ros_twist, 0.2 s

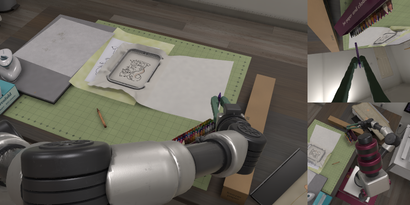R 411 -411 203, 83 31 -46, -35 94 1, 6. Camera -179 -476 808, 63 27 -73, 39 -92 0

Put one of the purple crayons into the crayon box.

twist: {linear: {x: 0.003, y: -0.006, z: -0.027}, angular: {x: 0.00, y: 0.00, z: 0.00}}
gripper: {position: 0.007}
